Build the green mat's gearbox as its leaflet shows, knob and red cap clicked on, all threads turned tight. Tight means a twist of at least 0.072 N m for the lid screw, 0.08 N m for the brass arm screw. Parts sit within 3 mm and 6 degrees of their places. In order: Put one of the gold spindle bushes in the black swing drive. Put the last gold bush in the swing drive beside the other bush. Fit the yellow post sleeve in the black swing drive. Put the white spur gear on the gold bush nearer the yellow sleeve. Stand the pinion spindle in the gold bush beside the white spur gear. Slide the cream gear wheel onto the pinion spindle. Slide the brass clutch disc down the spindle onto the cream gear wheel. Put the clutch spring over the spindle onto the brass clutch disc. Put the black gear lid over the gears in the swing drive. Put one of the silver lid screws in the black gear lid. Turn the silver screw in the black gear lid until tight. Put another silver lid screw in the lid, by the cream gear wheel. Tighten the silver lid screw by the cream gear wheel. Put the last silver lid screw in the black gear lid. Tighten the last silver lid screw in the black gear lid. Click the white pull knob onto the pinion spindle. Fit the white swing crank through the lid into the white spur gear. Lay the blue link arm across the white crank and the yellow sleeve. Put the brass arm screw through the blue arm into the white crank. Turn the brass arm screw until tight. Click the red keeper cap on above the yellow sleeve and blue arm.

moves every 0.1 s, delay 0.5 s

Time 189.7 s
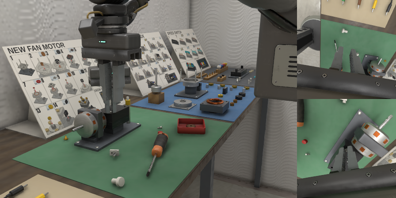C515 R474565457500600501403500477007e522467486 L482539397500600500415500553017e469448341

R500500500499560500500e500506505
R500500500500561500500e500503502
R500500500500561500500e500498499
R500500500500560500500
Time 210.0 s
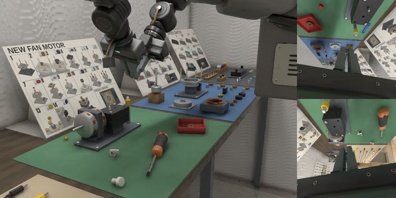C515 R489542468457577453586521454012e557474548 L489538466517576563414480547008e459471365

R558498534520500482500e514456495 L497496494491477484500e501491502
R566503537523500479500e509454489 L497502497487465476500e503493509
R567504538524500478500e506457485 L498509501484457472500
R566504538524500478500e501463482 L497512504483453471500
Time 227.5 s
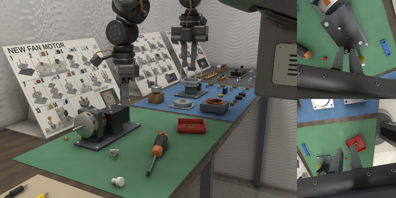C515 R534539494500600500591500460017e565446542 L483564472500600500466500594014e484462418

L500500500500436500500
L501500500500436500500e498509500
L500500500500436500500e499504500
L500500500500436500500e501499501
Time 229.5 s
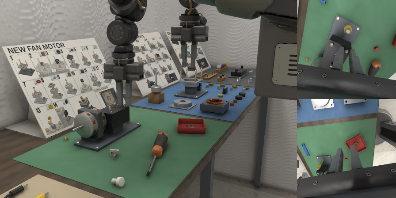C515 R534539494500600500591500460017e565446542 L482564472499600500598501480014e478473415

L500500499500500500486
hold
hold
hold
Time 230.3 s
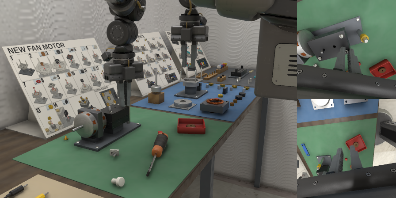C515 R534539494500600500591500460017e565446542 L483564472500600500587500549008e478476415

L500500500500559500500
L500500500500560500500e507484504
L500500500500560500500
L500500500500560500500
L500500500500560500500
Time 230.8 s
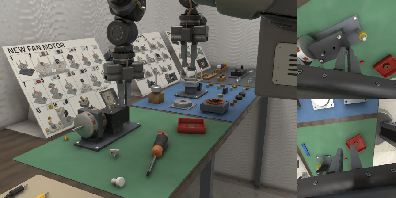C515 R534539494500600500591500460017e565445542 L483564472500600500595500530008e478474415

L500500500500560500500
L500500500500559500500
L500500500500559501500e504494502
L500500500500560501500e501498500
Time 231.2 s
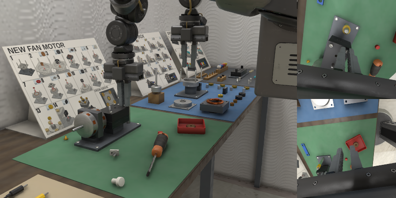C515 R534539494500600500592500460017e565446542 L483564472500600500589500455008e480468416

L499500500500560500500e498502498
L500500500500559499500e499501499
L500500500500560500500e500499499
L500500500501560500500e500499500
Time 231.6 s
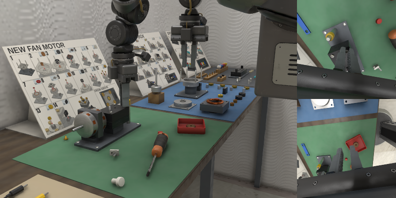C515 R534539494500600500591500460017e565446542 L483564472500600500532500405008e483464418

L500500500500560500500e499500499
L500500500500560500500e499502500
L500500500500560500500e499501499
L500500500500560500500
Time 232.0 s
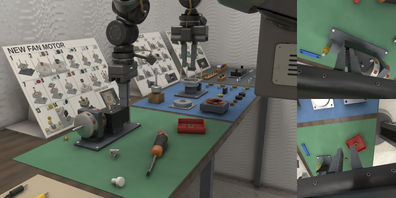C515 R534539494500600500591500460017e565446542 L483564472500600500456500410008e483464418

L500500500500560500500e500500500
L500500500500560500500
L500500500500560500500e499501499
L500500500500559500500e499502500
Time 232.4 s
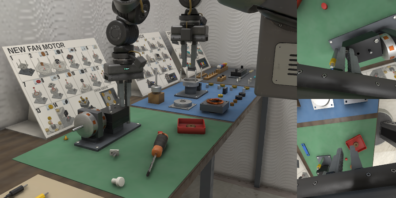C515 R534539494500600500591500460017e565446542 L483564472500600500406499467008e483464418

L500500500500560500500e498503499
L500500500500560500500e500500500
L500500500500559500500
L500500500500558500500
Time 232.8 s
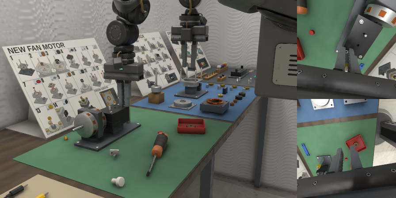C515 R534539494500600500591500460017e565446542 L483564472499600500410499543008e483463418

L500500500500543500500
L500500500499522500500
hold
hold
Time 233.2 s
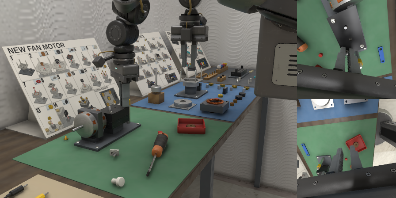C515 R534539494500600500591500460017e565446542 L483564472499600500466499594008e483463418

L500500500500500500510
L500500500500500500507
hold
hold
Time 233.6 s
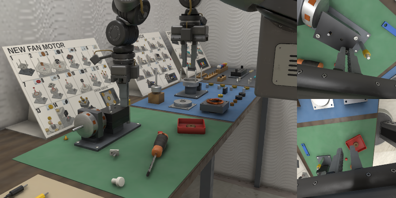C515 R534539494500600500591500460017e565446542 L483564472500600500522500598008e485460419

L500500500500498500500
L500500500500482500500
L500499500500461500500
L500499500500446500500
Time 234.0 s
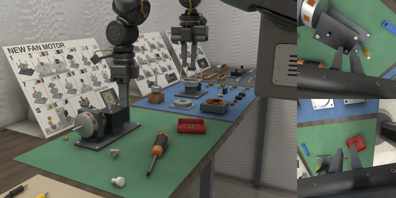C515 R534539494500600500591500460017e565446542 L483564472500600500522500597018e486460419

L500500500500441500500
L500500500500441500500
L500500499500440500500
L500500500500441501500
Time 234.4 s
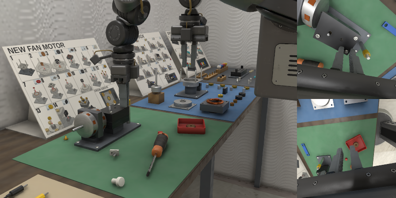C515 R534539494500600500591500460017e565446542 L483565472500600500516500599015e485461419

L500500500500440501500
L500500500500440500500
L500500499500440500500
L500500499500441500500e497506498
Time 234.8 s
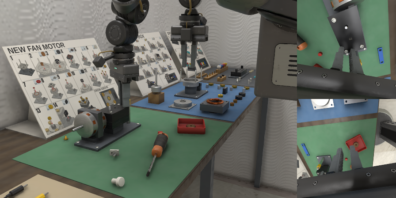C515 R534539494500600500591500460017e565446542 L482564473500600500446500584015e482466417

L500500500500441500500
L500500500500440500500e501498501
L501500500500439500500
L500499500500440500500e501498501
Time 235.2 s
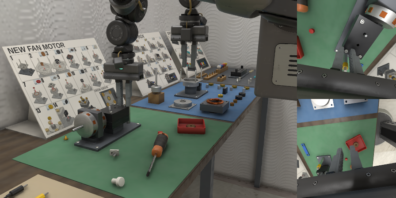C515 R534539494500600500591500460017e565446542 L482564473500600500402500521015e479472416

L500500500500440500500e501499501
L500500500500441500500e501498501
L501500500500440500500e500500500
L501500500500440500500e500500500
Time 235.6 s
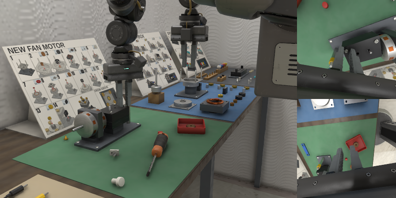C515 R534539494500600500591500460017e565446542 L482564472500600500416500447015e478474415

L500500500500440500500e501498501
L500500500500441500500
L500500499500440500500e500500500
L500500499500440500500e500501500
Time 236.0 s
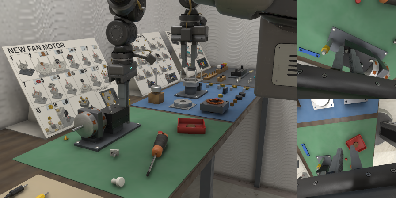C515 R534539494500600500592500460017e565446542 L482564472500600500478500403015e478474415

L499499500500440500500e502497502
L501500500500440500500e500503501
L501500500500440500500e500500500
L500501500500439500500e500500500
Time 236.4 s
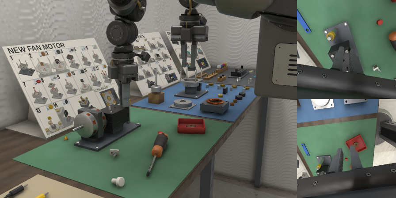C515 R534539494500600500591500460017e565446542 L482564473500600500552501415015e478474415

L499500500500441500500e500498499
L500500500500457499500
hold
hold
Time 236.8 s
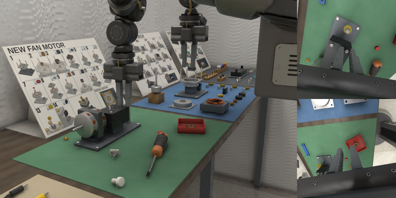C515 R534539494500600500591500460017e565446542 L482564473499600500597501476015e478474415

L500500499500500500485
hold
hold
hold
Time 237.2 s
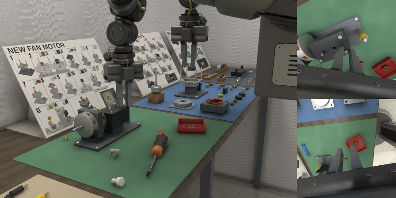C515 R534539494500600500591500460017e565446542 L482565473500600500588500547015e478474415

L500500500500501500500
L500500500500517500500
L500500500500538500500e504489502
L500500500500554500500
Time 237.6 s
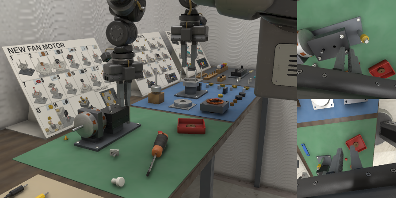C515 R534539494500600500591500460017e565446542 L483564472500600500586500551008e478475415

L500500500500559500500
L500500500500560500500
L500500500500560500500e507483503
L499500500500559500500
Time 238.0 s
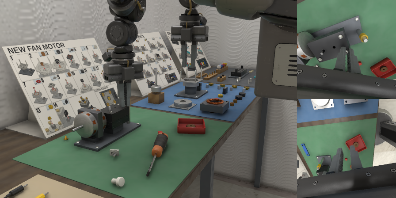C515 R534539494500600500591500460017e565446542 L483564472500600500592500540007e478474415

L499500500500559500500
L499500500500560500500e505491502
L499500500501560500500e502495500
L499500500501560500500e501498500
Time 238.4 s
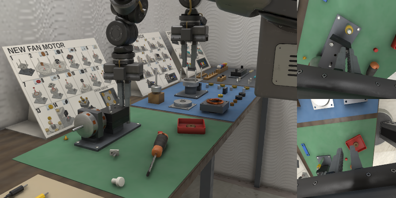C515 R534539494500600500591500460017e565446542 L483565472500600500594500465007e480469416

L499500500501560501500e499501499
L499500500500560501500e500501500
L499500500500560501500e500500500
L499500500500560500500e500500500
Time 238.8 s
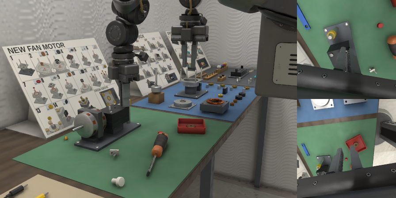C515 R534539494500600500591500460017e565446542 L483565472500600500543500410007e483464418

L499500500500559500500
L500500500500560500500e500499500
L500500500500560500500e499502500
L500500500500560500500
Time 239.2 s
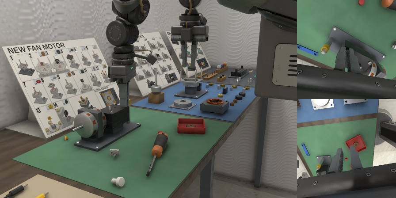C515 R534539494500600500591500460017e565446542 L483565472500600500467500406007e483464418

L500500500500560500500e500500500
L500500500500559500500e500500500
L500500500500559500500e498503499
L500500500500560500500e499501499
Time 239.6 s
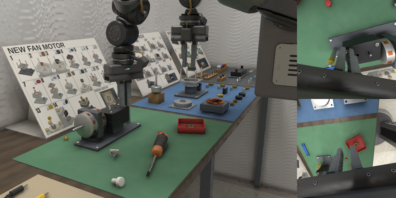C515 R534539494500600500591500460017e565446542 L483565472500600500410500456007e484463418

L500500500500560500500e500500500
L500500500500560500500e500500500
L500500500500560500500
L500500500500559500500e502497501
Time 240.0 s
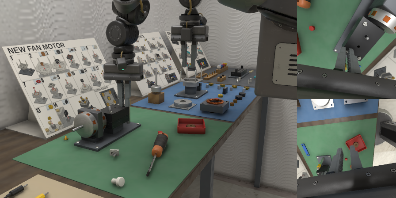C515 R534539494500600500591500460017e565446542 L482565472500600500405500531007e483463418

L500500500500558500500
L500500500500542500500
L500500500500522500500
L500500500500506500500
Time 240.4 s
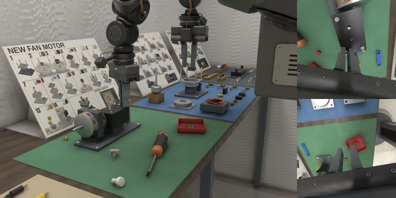C515 R534539494500600500591500460017e565446542 L482565472499600500455500589007e483463418

hold
hold
L500500500500500500510
L500500500500500500507
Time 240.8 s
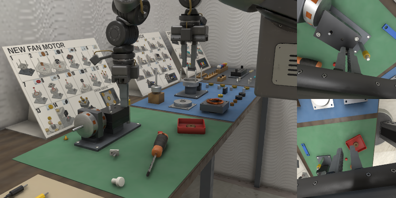C515 R534539494500600500591500460017e565446542 L482565472500600500518500598007e485461418

hold
hold
L500500500500491500500
L500499500500471500500
L500499500500451500500
